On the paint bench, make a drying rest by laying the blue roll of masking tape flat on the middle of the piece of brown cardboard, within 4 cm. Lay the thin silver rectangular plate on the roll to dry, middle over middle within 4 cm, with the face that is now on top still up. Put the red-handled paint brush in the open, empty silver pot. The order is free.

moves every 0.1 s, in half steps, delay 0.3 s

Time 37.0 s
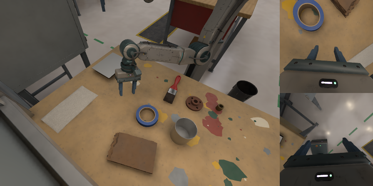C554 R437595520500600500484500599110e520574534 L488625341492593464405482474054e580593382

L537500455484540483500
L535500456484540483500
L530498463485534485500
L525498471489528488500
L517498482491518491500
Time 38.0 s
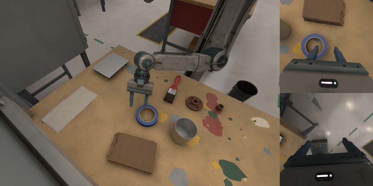C554 R437595520500600500484500599110e520574534 L500626325489587452402500522054e593592374

hold
hold
L502496504
L503494505
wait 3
L504504498
L503514496
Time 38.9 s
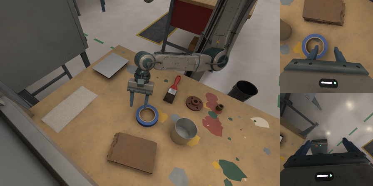C554 R437595520500600500484500599110e520574534 L500626325489587452403500522054e594593374

L504532491
L502548487
L504556486
L503552489
L503540494
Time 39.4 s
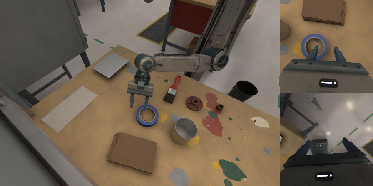C554 R437595520500600500484500599110e520574534 L501631324489587452402500522054e594593374

L504526498
L503512501
hold
L501498502
hold
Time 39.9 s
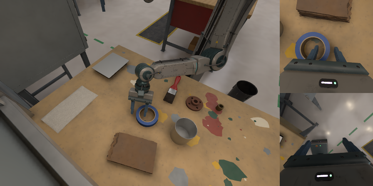C554 R437595520500600500484500599110e520574534 L501640322489587452403500522054e594594376

L501496502500500500460
L501496502500500500460
L502496504500500500460
hold
hold
L503496501500500500466
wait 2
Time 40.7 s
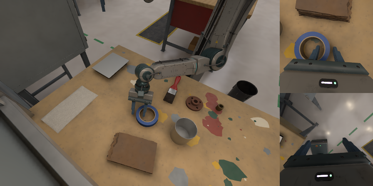C554 R437595520500600500484500599110e520574534 L501640322489587452403500522024e594594376

hold
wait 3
L501490502
L500480500
L495464491498504501500
L490452478498510501500
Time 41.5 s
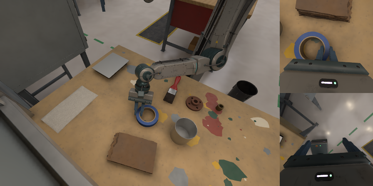C554 R437595520500600500484500599110e520574534 L501640322489587452403500522017e594594376

L479446452498518501500
L467446427500528500500
L457452403500536500500
L448456390500542500500
L445460384498544501500
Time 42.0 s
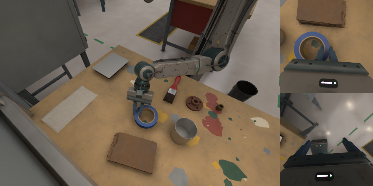C554 R437595520500600500484500599110e520574534 L498632315485587453405500531017e592590370

L448462390498544501500
L457466407498538501500
L468470428498530501500
L482480458
L494486480498508501500
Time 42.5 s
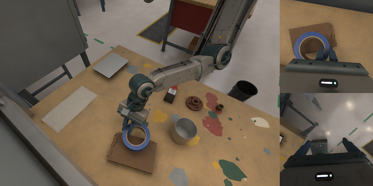C554 R437595520500600500484500599110e520574534 L486625292471587460419500558017e581576360

hold
L501494502
hold
hold
L502506504
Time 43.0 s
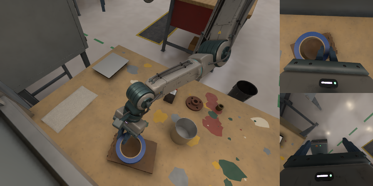C554 R437595520500600500484500599110e520574534 L484622286468587462423500564017e577572358

L502516504
L502532504
L502542504
L502542504
L502532504
L504518503
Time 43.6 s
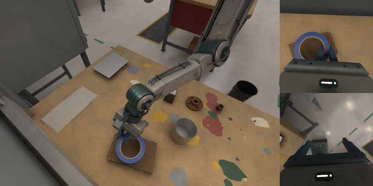C554 R437595520500600500484500599110e520574534 L484627286468587462423500564017e576572359

L504506503500502500529
L504498503
hold
hold
hold
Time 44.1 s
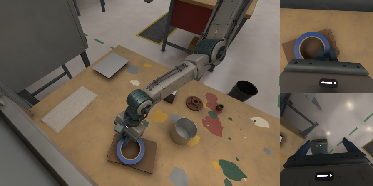C554 R437595520500600500484500599110e520574534 L483632286468587462424500565017e574573360

hold
hold
hold
hold
L504488503
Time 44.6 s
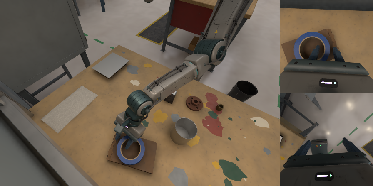C554 R437595520500600500484500599110e520574534 L484633286468587462424500565046e574573360

L505480504500498500500
L507464510
L510452519503498501500
L509448538506500503500
L508452562514500509480
L503472594522502515500
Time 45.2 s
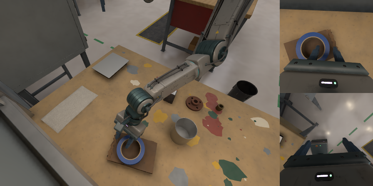C554 R437595520500600500484500599110e520574534 L484628287468587462423500564046e577573359

L499490621529502521500
L494504642534502525500
L493510651537502526500
L491512657539502527500
L491514657540502528500
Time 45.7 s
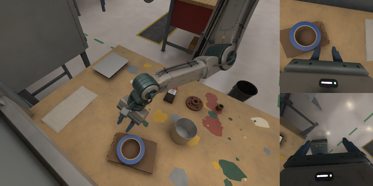C554 R437595520500600500484500599110e520574534 L484623306458588476425482563026e589579359

L491514657540502528500
L491512657540502528500
L491510657540504528500
L491510657538504529500
L492510654538502529500
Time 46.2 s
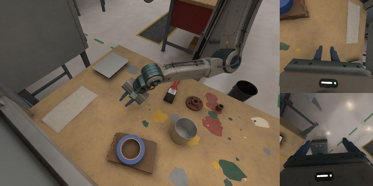C554 R437595520500600500484500599110e520574534 L482627338441581499432451555026e601588365

L492510654538502529500
L492508654540502528500
L494506653539502527500
L495506648537502526500
L496504641534502525500
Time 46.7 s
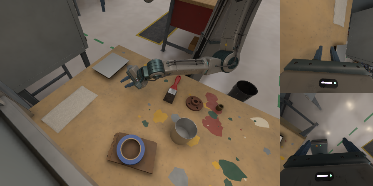C554 R437595520500600500484500599110e520574534 L480629367428566519444428540026e608596374

L495504618530502522500
L497502592524502519500
L499500557
L501498527507500505500
L502498508
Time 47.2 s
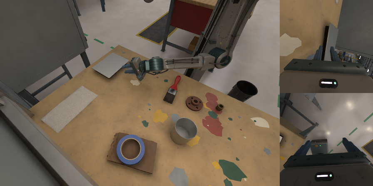C554 R437595520500600500484500599110e520574534 L479631398417544535460410519026e614606394

hold
hold
hold
hold
hold
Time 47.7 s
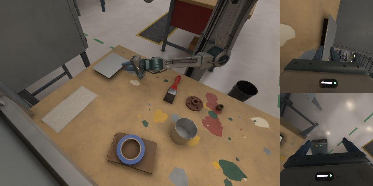C554 R437595520500600500484500599110e520574534 L479631401416541536462409516026e614607397

hold
L499502503
L494508506
L486514512500502500500
L479516516
L475514518
L475510516
L480504513
L485500510
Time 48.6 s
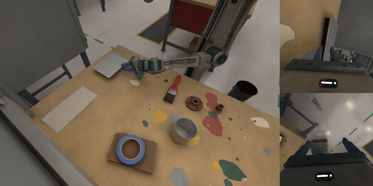C554 R437595520500600500484500599110e520574534 L476634403417541537462409516026e610607400

L492496506
hold
hold
hold
L501498502499500503474
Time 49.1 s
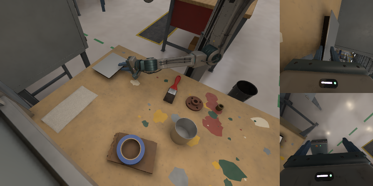C554 R437595520500600500484500599110e520574534 L472635405417541537462409516026e607608402

hold
L503498501
L503496501500500500500
hold
hold
hold
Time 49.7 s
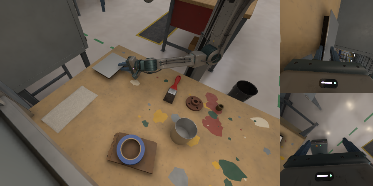C554 R437595520500600500484500599110e520574534 L472636405416541537463409517009e607608402

hold
L504500498
L506500499
L513498495
L523498492
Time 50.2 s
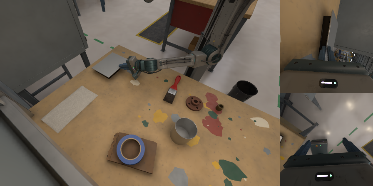C554 R437595520500600500484500599110e520574534 L472635405416539537464408517007e607608402

L530498488
L530498488
L522498490500500496523
L513498495
hold
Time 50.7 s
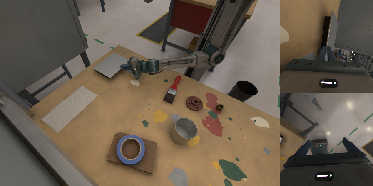C554 R437595520500600500484500599110e520574534 L475635403416539537465408517007e611607400

hold
hold
hold
L508496498
L518494495
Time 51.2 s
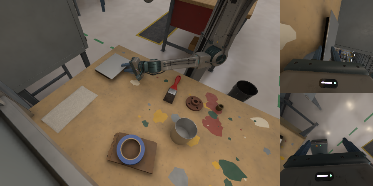C554 R437595520500600500484500599110e520574534 L477635402416540537463409517030e612607399

L521490493502500504516
L517484493504500507500
L510478497506500511532
L503474501507498512500
L499474503506498515540
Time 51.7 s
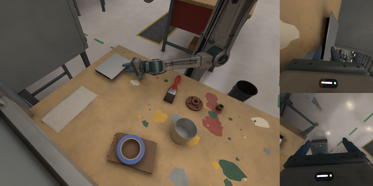C554 R437595520500600500484500599110e520574534 L480634401416539538464408516030e615607398

L497474504506500515535
L498478501505500513500
L500484500
hold
hold
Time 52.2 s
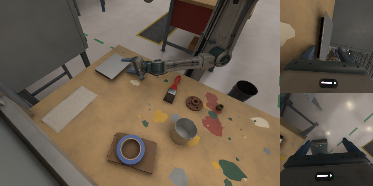C554 R437595520500600500484500599110e520574534 L479629401413529539473404512078e616607397

hold
L494498506
L485500510
L469502519
L458502523
L456500524
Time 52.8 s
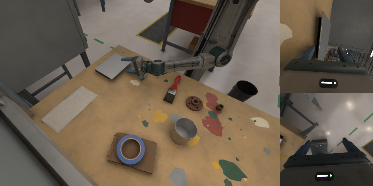C554 R437595520500600500484500599110e520574534 L479629402412528539475404511078e616607398

L465500519
L479498511
hold
hold
hold
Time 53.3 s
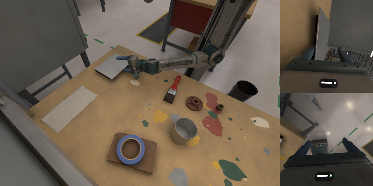C554 R437595520500600500484500599110e520574534 L471630405412528539475404511078e608608402

L503498501500500500460
L501498502500500500460
L501498502500500500460
hold
L503494501500500500460
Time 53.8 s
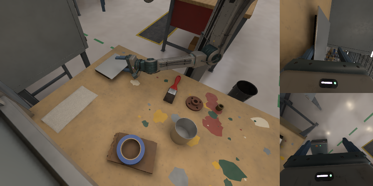C554 R437595520500600500484500599110e520574534 L470630406412528539475404511078e607608402

L503492501500500500460
L504494503500500500461
hold
hold
hold
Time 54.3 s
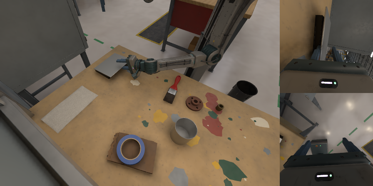C554 R437595520500600500484500599110e520574534 L470630406412528539475404511039e607608402

hold
hold
L504504498
hold
hold
